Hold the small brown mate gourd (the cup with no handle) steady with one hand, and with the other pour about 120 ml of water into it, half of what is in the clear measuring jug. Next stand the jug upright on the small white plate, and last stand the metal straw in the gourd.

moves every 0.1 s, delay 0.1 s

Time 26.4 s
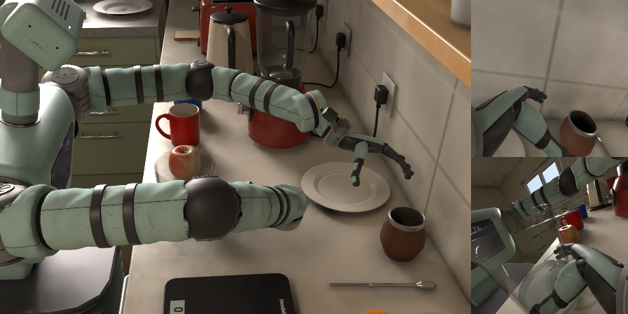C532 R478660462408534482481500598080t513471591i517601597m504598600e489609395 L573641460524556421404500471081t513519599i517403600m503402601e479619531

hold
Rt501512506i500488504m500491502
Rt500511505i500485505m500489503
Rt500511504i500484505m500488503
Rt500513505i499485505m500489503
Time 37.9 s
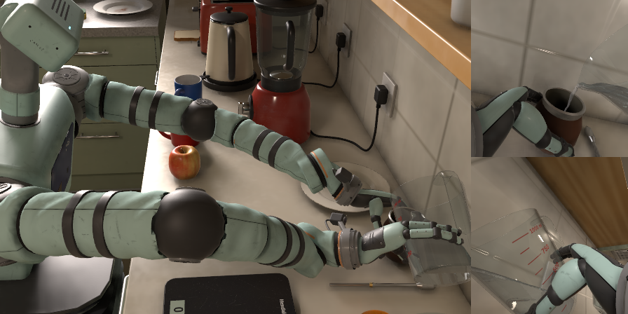C532 R579635403595531495527412460080t513480599i516590603m503589605e484600375 L580659440537550422410500457077t512506604i518415606m504419606e480632506

R498495501498500499500e502498508
R498495501498500499500
R498495502498500500500
R498496502498500500500t498512503m501490501
R498496501498500500500
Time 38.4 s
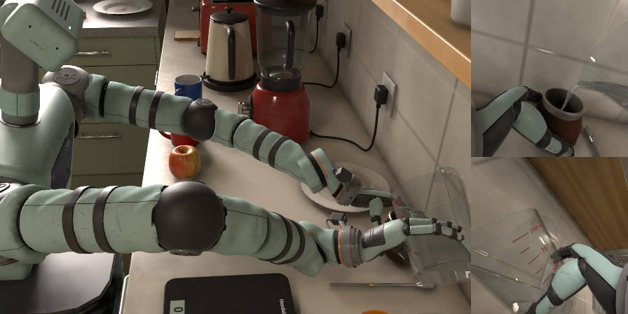C532 R579634403595530494526411464080t513480599i516590603m503589605e484599377 L580659440537550422410500457077t512506604i518415606m504419606e480632505

R498495501e501498506
R498495501498500499500e502499507
Re502500507
R498496502498500500500
R499494502498500500500
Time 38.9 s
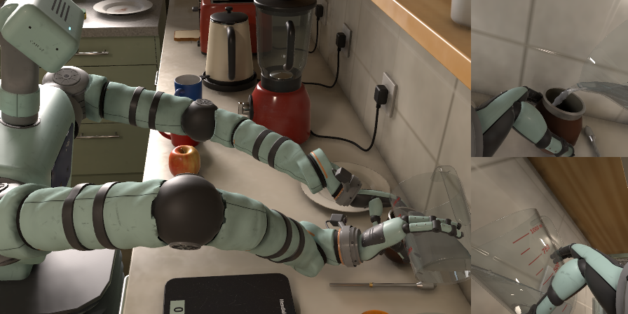C532 R579634404595530493526409467080t512480598i516590603m503589605e484597378 L580659440537550422410500457077t513506604i518415606m504419606e480632506

R498497501498500500500
R498496501e501498507
R498495501499500500500
R498495502498500500500
R498496501498500499500
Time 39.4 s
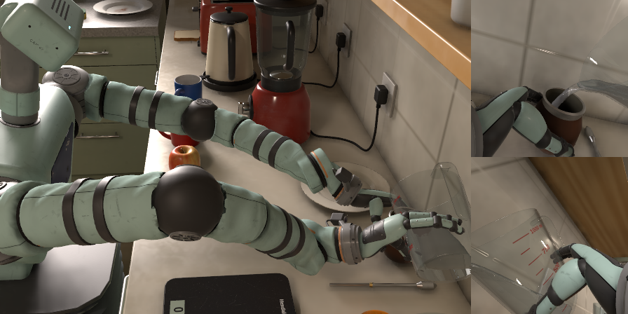C532 R579632404595530492526408471080t512480598i516590603m503589605e484595380 L580659440537550422410500457077t512506604i518415606m504419606e480632505

R498496501498500499500
R498496501e501499506
R498496501499500500500
hold
hold
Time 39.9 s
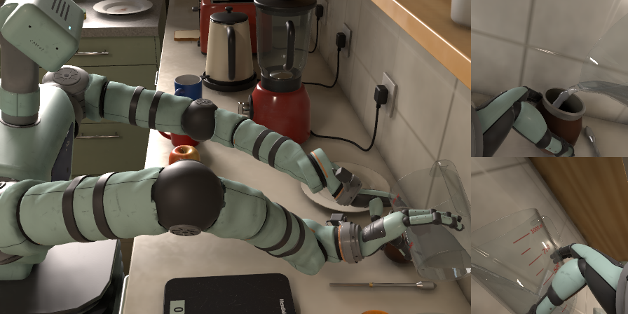C532 R579632404595529491526407474080t512480598i516590603m503589605e484594381 L580659440537550422410500457077t513506604i518415606m504419606e480632506

R498497501
hold
R498497501
hold
hold
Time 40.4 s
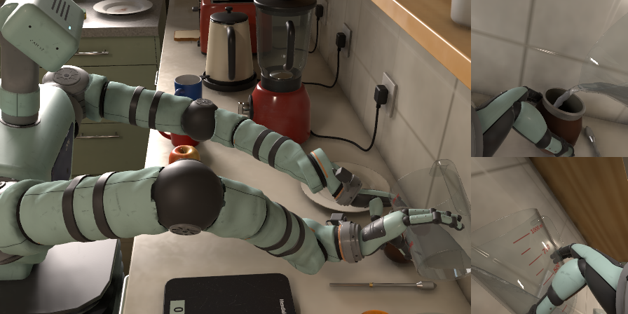C532 R579631404595529491526407474080t512480598i516590603m503589605e484594381 L580659440537550422410500457077t512506604i518415606m504419606e480632506

hold
R498499500502500500500
R498501500504500500500
R498504499508500500500
R498507498511500500500 Lt501471501i499513503
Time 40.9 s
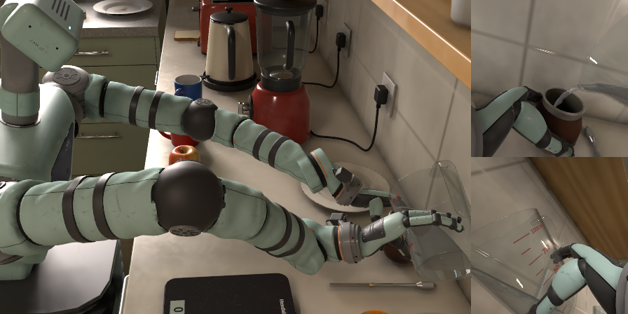C532 R579632404595529491526408471080t512480598i516590603m503589605e484594381 L580659440537550422410500457077t512506604i518415606m504419606e480632506

R499508498512500501500
R499507498513500501500
R498507498513500500500
R498506498512500500500
R498505498513500501500
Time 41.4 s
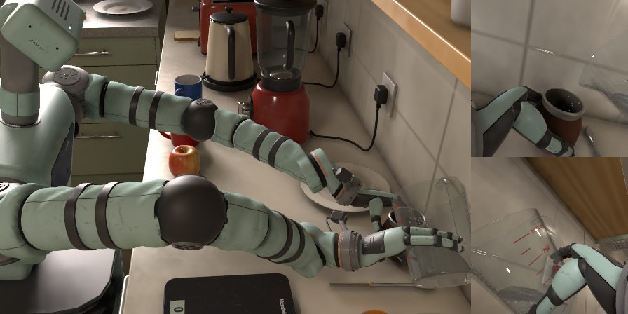C532 R579638403595532499527417451080t512480598i516590603m503589605e485599379 L580659440537550422410500457077t512506604i517414605m504419606e480632506

R498503498513500501500
R498503498513500500500
R498503498513500500500
R499503497512500501500i500483503
R499502497512500501500
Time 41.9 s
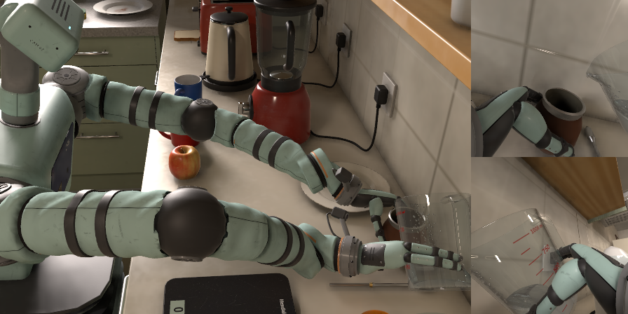C532 R579641401594532507528433431080t512480598i516590603m503589605e485601376 L580659440537550422410500457077t513506604i517414605m504419606e480632506

R498502497512500500500
R498501498511500500500e501502501
R498500499508500500500
R498499500505500500500
hold
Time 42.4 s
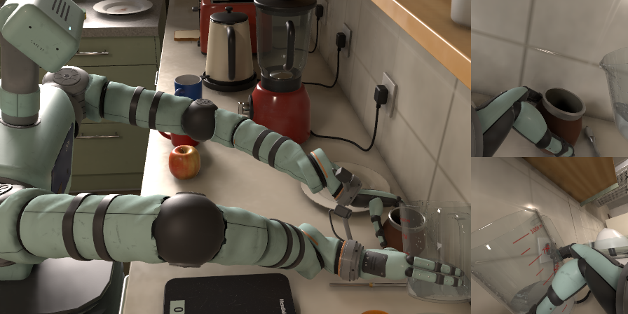C532 R579643400594531513529449419080t512480598i517590603m503589605e485602374 L580659440537550422410500457077t513506604i517414605m504419606e480632506

R498497500501500500500
hold
hold
hold
Lt500478502i500509502m500509500
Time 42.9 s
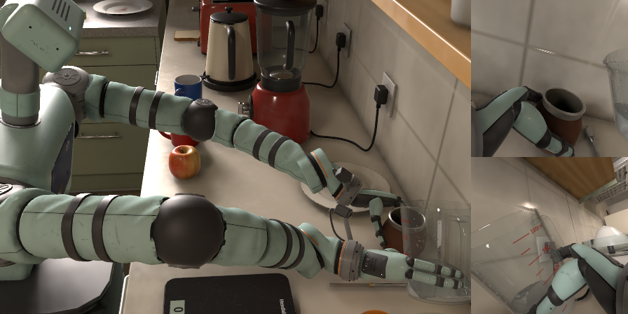C532 R579644400594531514529451418080t512480598i517590603m503589605e484602374 L580659440537550422410500457077t513506604i517414605m503419606e480632506

Lt500493501i500503501m500503500
Lt500501500i500499500m500499500
Lt500501500m500499500
Lt500501500i500499499m500498500
Lt500501500i500498499m500498500
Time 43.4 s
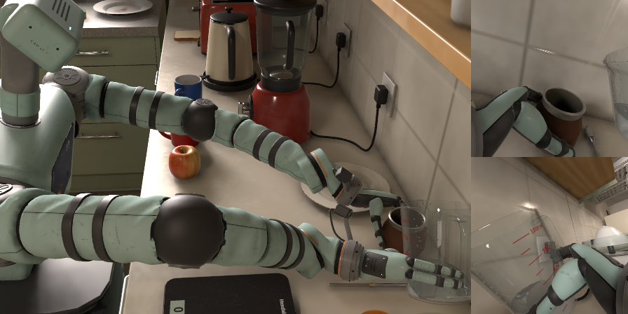C532 R579644400594531514529451418080t512480598i517590603m503589605e484602374 L580659440537550422410500457081t512509603i517413605m504417606e480632506

Lt500504499i500492496m500493500
Lt500510495i500486491m500487496
Lt500511494i500484490m500488495
Lt500506497i501490493m500492496
Lt500501499i501499499
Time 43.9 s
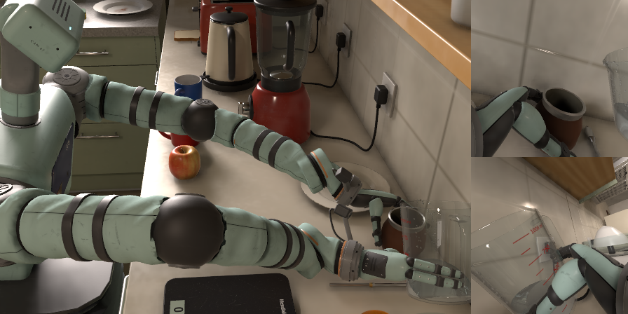C532 R579644400594531514529451418080t512480598i517590603m503589605e484602374 L580659440537550422410500457081t512518600i517402599m503406603e480632506

Lt502499500i500504503
Lt500499500i500505503
Li500503502
hold
hold
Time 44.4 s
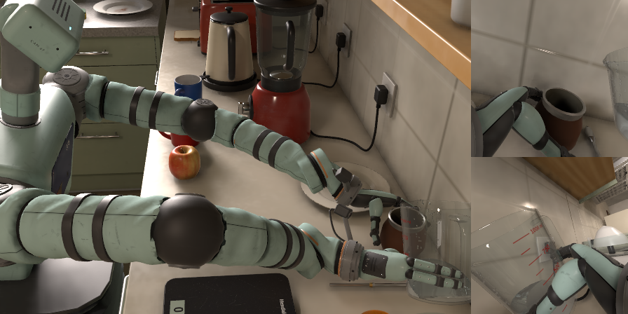C532 R579644400594531514529451418080t512480598i517590603m503589605e484602374 L580659440537550422410500457081t513519599i518402599m503403601e480632506

hold
Rt500512504
hold
hold
hold
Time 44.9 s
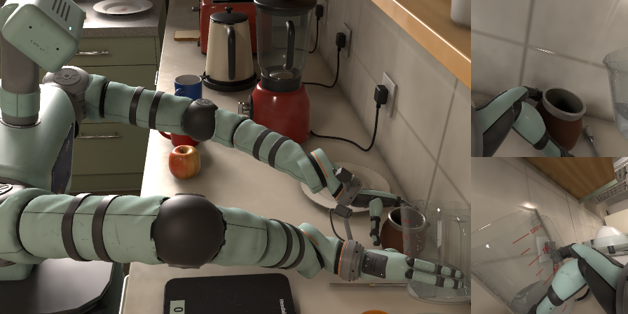C532 R579644400594531514529451418080t512480598i517590603m503589605e484602374 L580659440537550422410500457081t512519599i518403599m503403601e480632506

L495495505
R498497502 L493490510
R497494505501498500500 L489483516
R494489509501497501500 L486477522e501491534
R491481516502495501500 L485470524e499485534
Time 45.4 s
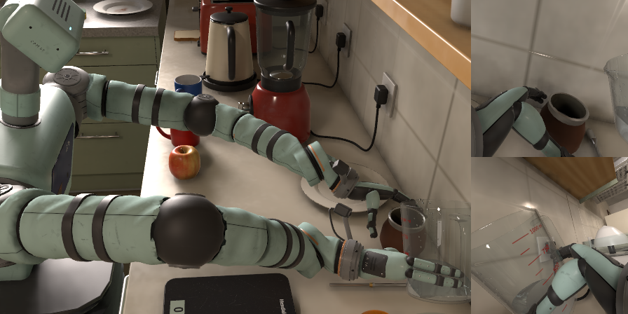C532 R579643400594531516530451418080t512480599i517590603m503589605e484601374 L578656444538550422410500457081t512519599i518403599m503403601e481631513

R489475522504492502500 L485464524e498483531
R487473526505491503500 L484461523e497481529
R487475530506490503500 L483460522500500500500e495480528
R489478532506489503500 L479465521500498500500
R489482534506489503500 L474470521500498501500
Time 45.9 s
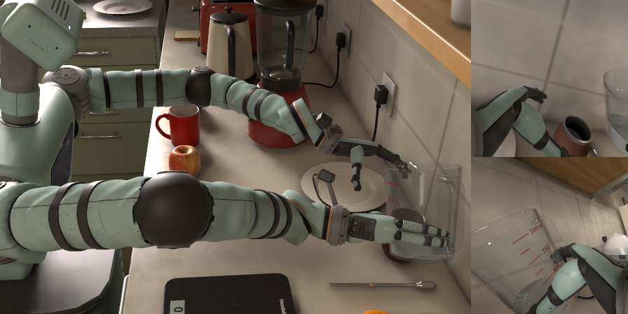C532 R573632413589534531544459420080t512480599i517590603m503589605e480592372 L571637457538550422410501456081t512519599i518403599m503403601e479622532

R490487535506490503500 L470473521499498501500
R491490535506490503500 L468475521499497500500
R491496535506491504500 L469476521500497500500
R492499535506491504500 L469476520501497501500e486483524
R493503536505491503500 L468476520500497501500e485482522
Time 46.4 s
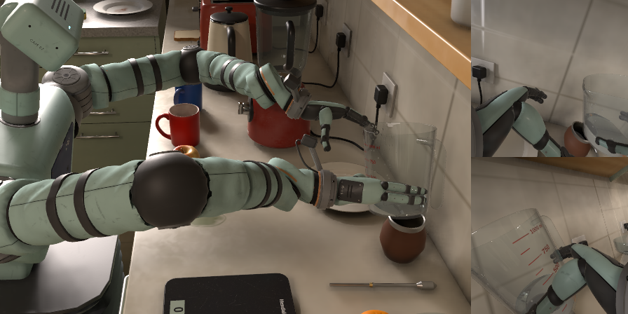C532 R569627434578535551561472426080t512480599i517590603m503589605e480587376 L555623469543549424413500451081t512519599i518403599m503403601e472615549

R494507536505492503500 L468476521500497500500e483484522
R494510536506492503500 L468475521500497500500
R494513536506493503500 L469476520500497501500
R495514535505494503500 L469476520501497501500
R495516535505494503500 L469476520501496500500
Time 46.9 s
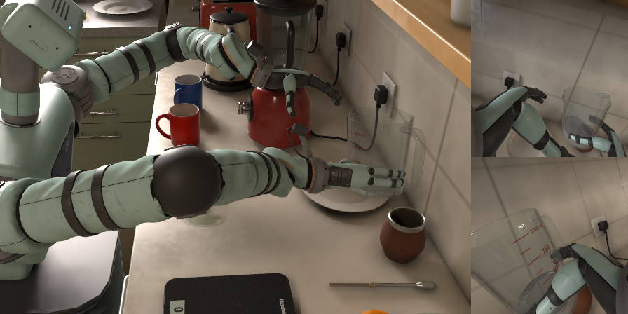C532 R566632455567533566573484434080t512480599i517590603m503589605e484591385 L539610481548549427417500445081t512519599i518403599m503403601e462606562

R495516534505494502500 L470478519500497500500
R495518534505495502500 L473480516500497501500
R495518534504496502500 L480484512
R495518533504496502500 L487489507
R496517530504496502500 L493494502
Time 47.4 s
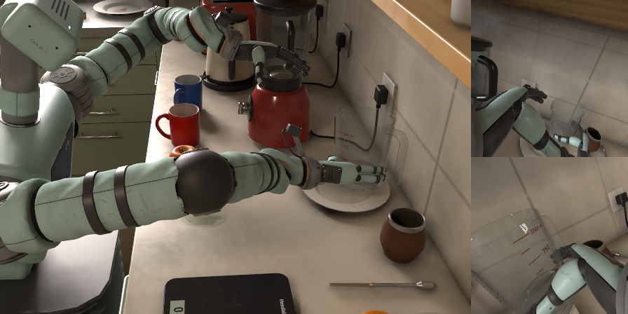C532 R563643475558531575580493441080t512480599i517590603m503589605e488601398 L524600491553550431420500440081t512519599i518403599m503403601e450598571

R496515527504497502500 L497497499500500500500
R496511519503498501500
R496506511502499500500
R497502504
hold
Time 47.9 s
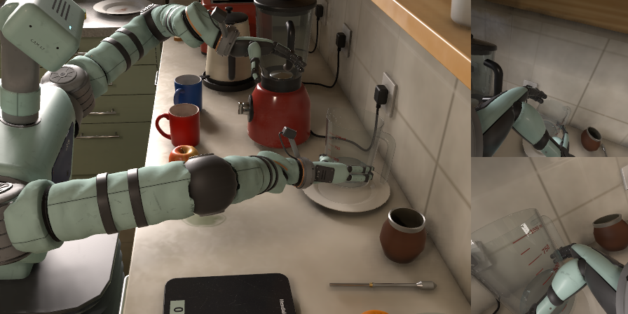C532 R562651489553528580583499445080t512480599i517590603m503589605e489609409 L523599492553550431420500440081t512519599i518403599m503403601e449598571

hold
hold
hold
L499498498
R499498497 L501498497
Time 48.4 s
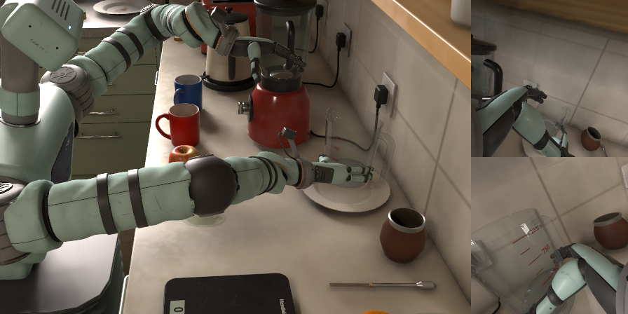C532 R562651489554528580583499445080t512480599i517590603m503589605e489609409 L523599492552550431420500440081t512519599i518403599m503403601e449598571

hold
hold
hold
R498499499
R497502499
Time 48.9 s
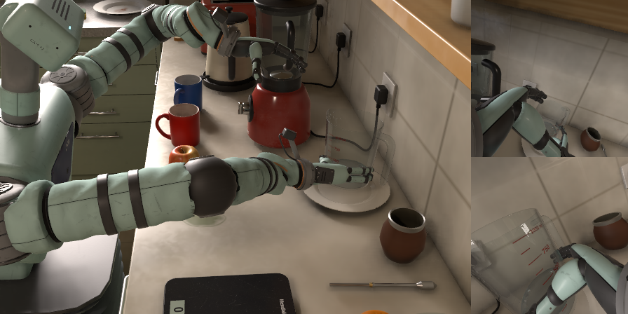C532 R562651489554528580583499445080t512480599i517590603m503589605e489609409 L524599491552550431420500440081t512519599i518403599m503403601e449598571

R497506499
R497509499500500501500
R497510498
R498509498
R499505498
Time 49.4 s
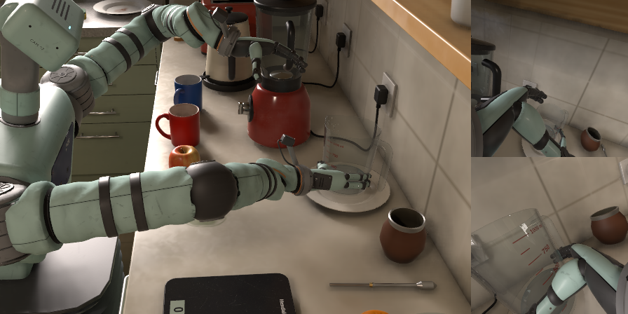C532 R561656489553528580583500445080t512480599i517590603m503589605e489612409 L524599491552550431420500440081t512519599i518403599m503403601e449598571

R499503498
R498502499
hold
R499499499
hold
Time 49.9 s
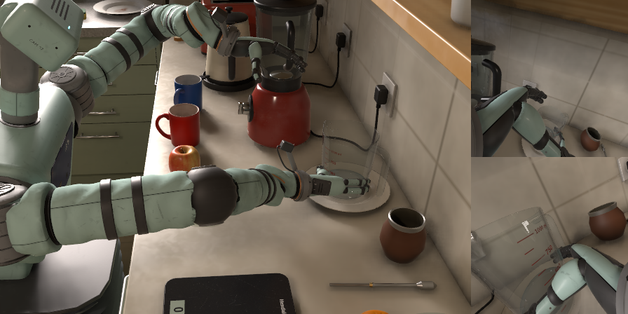C532 R561659489553528580583499445080t513480599i517590603m504589605e489614409 L524599491552550431420500440081t512519599i518403599m503403601e449598571

R499499499
hold
hold
R499499499t499511504i499486503m500492501
Rt499503501i500495501m500497500
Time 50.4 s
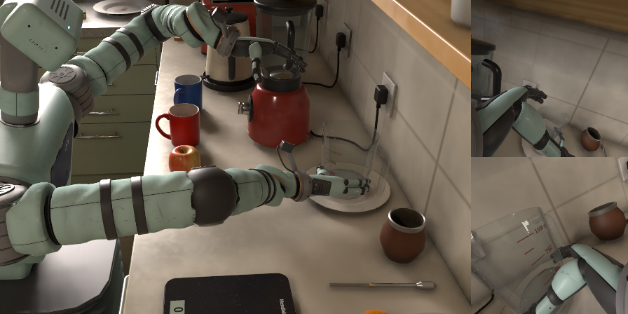C532 R561659489553528580583499445080t513480599i518590603m504589605e489615409 L524599491552550431420500440081t512519599i518403599m503403601e450598571

Rt500499500i500501500m500501500
Rt500499499i500501499m500501499
Rt499498499i499501499m500502499
Rt499498498i499501499m500502499
Rt499496497i500506497m500507496
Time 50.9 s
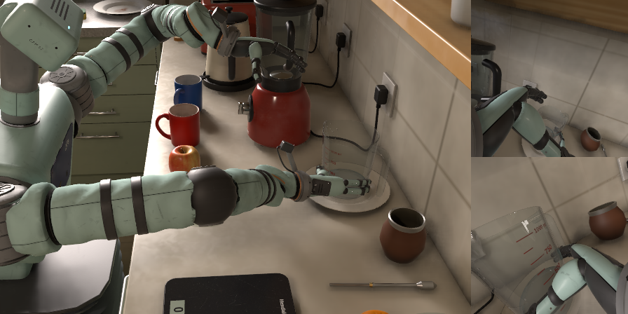C532 R561659489553528580583499445080t513478598i518593601m504592604e489615409 L524599491552550431420500440081t512519599i518403599m503403601e450598571

Rt500492492i500513492m499513491
Rt499490488i500515490m499515489
Rt500492492i500511492m499512491
Rt500495495i500506495m500507494
hold
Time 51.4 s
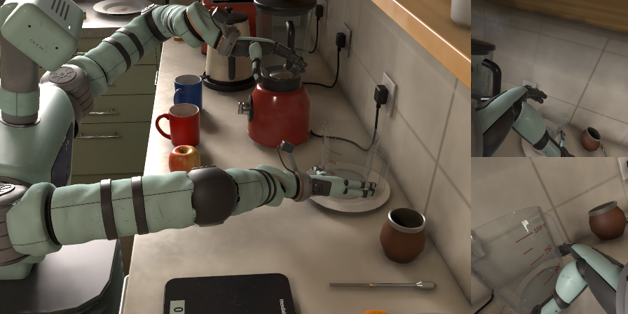C532 R561659489553528580583500445080t512470590i518608592m503607594e489615409 L524599491552550431420500440081t512519599i518403599m503403601e450598571

hold
hold
hold
hold
hold
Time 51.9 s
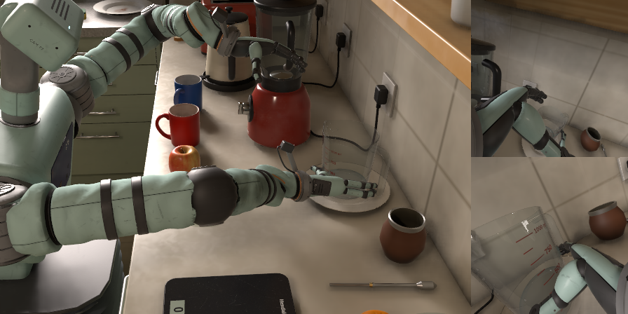C532 R561659489553528580583499445080t513469589i518610590m504610591e489615409 L524599491552550431420500440081t512519599i518403599m503403601e449598571

hold
hold
R497496496
R494492492
R491486487
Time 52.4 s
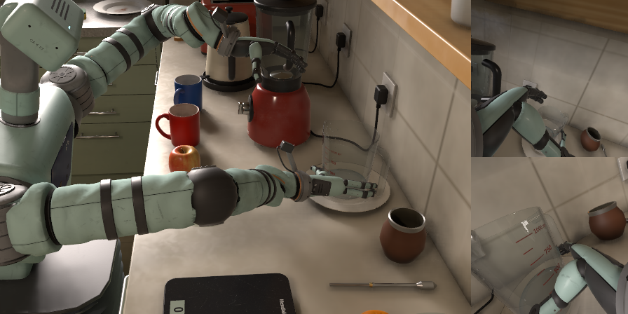C532 R561659489553528580583499445080t513469589i518610590m504610591e489614409 L524599491552550431420500440081t512519599i518403599m503403601e449598571

R488482483
R486479480
R485479478
R487481479499498498500
R490485481496496497500
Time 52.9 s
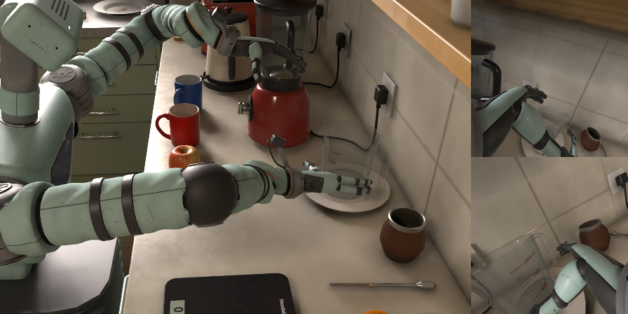C532 R555650479553528580583499444080t513469589i518610590m504610591e489605397 L524599491552550431420500440081t512519599i518403599m503403601e449598571

R493490483493494495500
R496495485491492493500
R498498486490490492500
R499499487489489491500
R499499487488490491500
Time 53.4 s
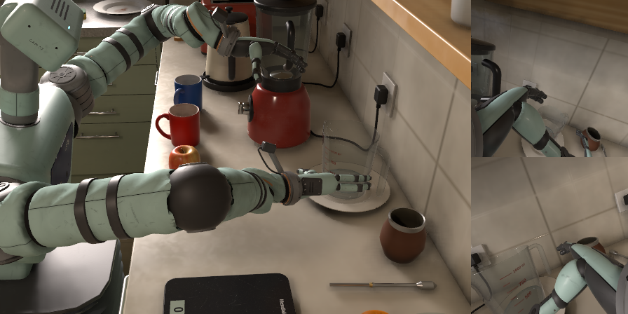C532 R551646470546534582589483457080t513469589i518610590m504610591e487599387 L524599491552550431420500440081t512519599i518403599m503403601e449598571

R498499487488490491500
R498499488488490492500
R498498489488490492500
R498498489488490492500
R498498488488490492500
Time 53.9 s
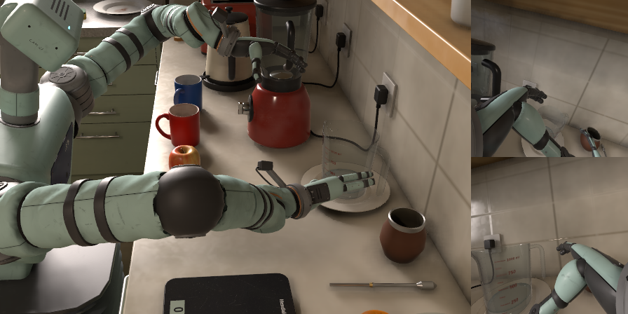C532 R551647464537546581590460481080t513469589i518610590m504610591e484596380 L524599491552550431420500440081t512519599i518403599m503403601e449598571

R499497488488490492500
R499498489487491492500
R498498489487491493500
R498498490488491493500
R499497490488491493500
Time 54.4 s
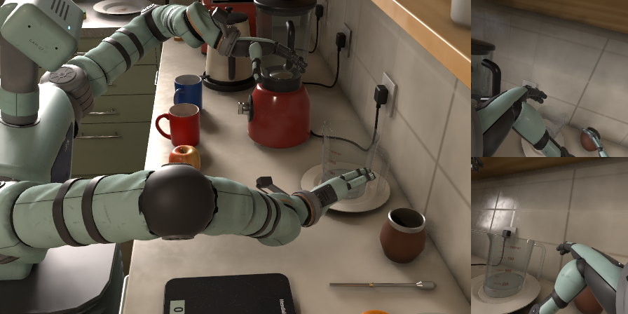C532 R550647458531560574584446509080t513469589i518610590m504610591e482592375 L524599491552550431420500440081t512519599i518403599m503403601e449598571

R499497489488491493500
R498498489487491493500
R498498489487491493500e497497495
R499497489488491494500e497497496
R499497489488491494500e498500495
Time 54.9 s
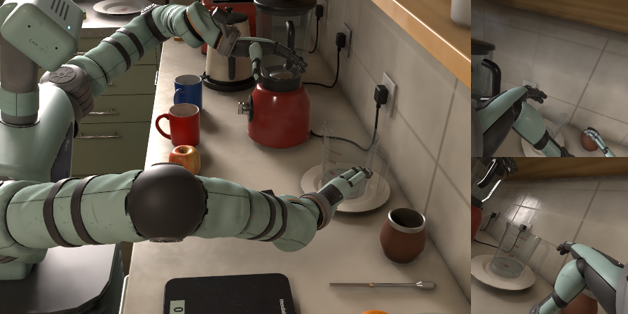C532 R550647451528573563571441537080t513469589i518610590m504610591e479589371 L524599491552550431420500440081t512519599i518403599m503403601e449598571

R499498489487491494500e498502493 L499499499
R499497489487491494500
R498498487487491494500
R498498488487491494500
R498497488486490494500e498487511
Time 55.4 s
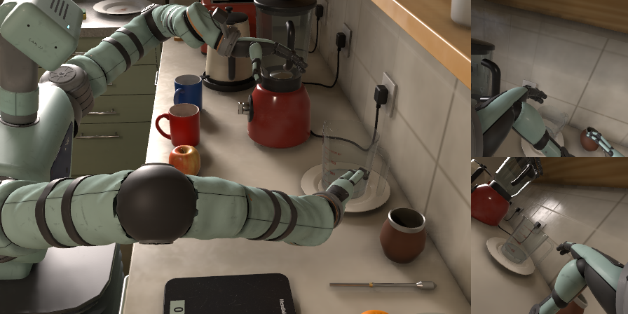C532 R551647444528583548556445562080t513469589i518610590m504610591e477587368 L524599491552550431420500440081t512519599i518403599m503403601e450598571

R499498487486490494500e498488511
R500498486486491494500e499489512
R500497486486490494500e499490512
R500498485486490495500e499493510
R500498484486491495500e500494509
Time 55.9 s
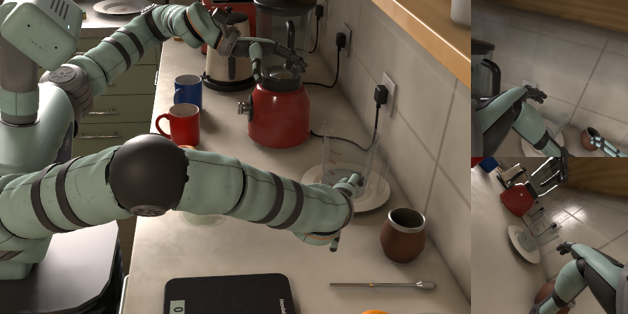C532 R551647436531590531536459584080t513469589i518610590m504610591e475580373 L524599491552550431420500440081t512519599i518403599m503403601e450598571

R501498483486490495500e500496507
R501498482486490495500e501496509
R501498481486490495500e501497508
R501498481487490495500e501499505
R501499482487491496500e502502502
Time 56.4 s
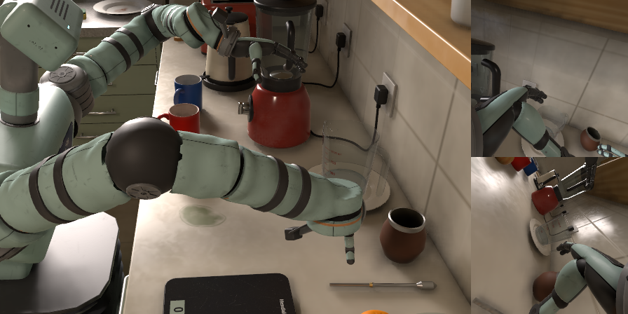C532 R552647426536593513515481597080t513469589i518610590m504610591e474576376 L524599491552550431420500440081t512519599i518403599m503403601e450598571

R501498483488492497500e502502502
R501498487491494497500e502502502
R500498492495496498500
R499498496498498499500
R499498499499499500500
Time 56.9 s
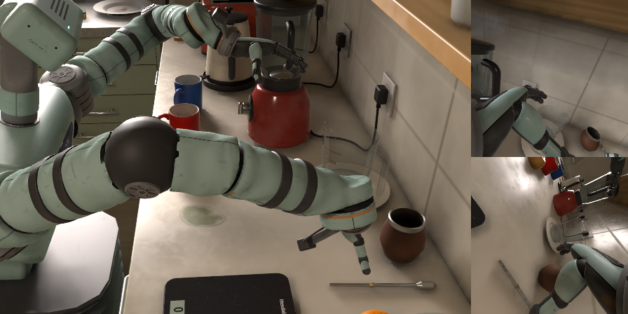C532 R554647418540591501501499600080t513469589i518610590m504610591e474576376 L524599491552550431420500440081t512519599i518403599m503403601e450598571

hold
hold
hold
hold
R498499501
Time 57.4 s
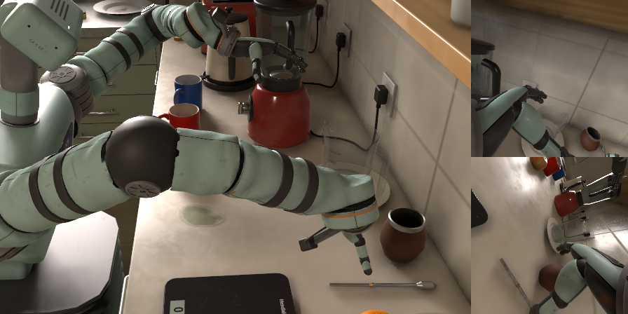C532 R554646417540592500500500600080t513469589i518610590m504610591e474576376 L524599491552550431420500440081t512519599i518403599m503403601e450598571

hold
hold
hold
Rt500500501i500499501m500499501
Rt500504504i498494505m499487505
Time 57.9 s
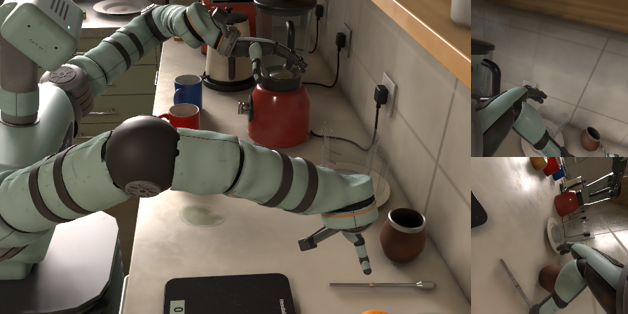C532 R554647418540591500500499600080t513469589i518610590m504610591e474576376 L524599491552550431420500440081t512519599i518403599m503403601e450598571

Rt502510509i497487510m500450502
Rt501516512i496482512m501433482
Rt500517510i497485509m502444468
Ri498490505
Rm501492486
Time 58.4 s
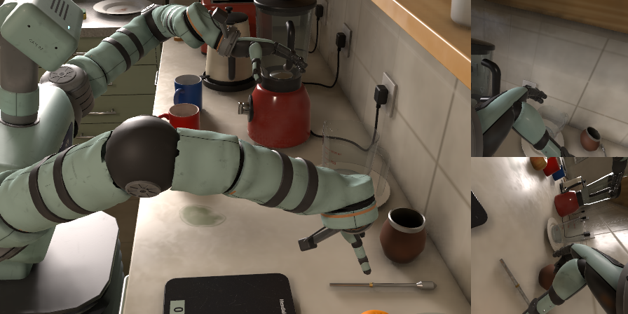C532 R554647418540591500500499600074t514483601i514594602m504545579e474576376 L524599491552550431420500440081t512519599i518403599m503403601e450598571

Rt500502501m500498494
hold
R499500500t500509500i500494501
R499503500t500514496i500490499
R499508500t500516490i500488494
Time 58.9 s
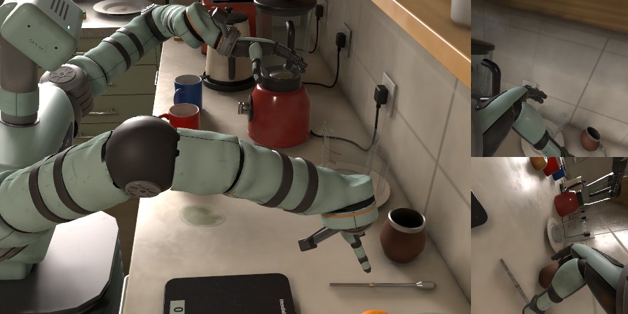C532 R554647418540591500500499600059t513491603i513588604m505537563e474576376 L524599491552550431420500440081t512519599i518403599m503403601e450598571

R499514499t500514487i500487487
R499518498t500511490i500489488
R499520498t500510495i500490493
R499521499t500504499i501491498
R499520499499500499500t500504500i500495500
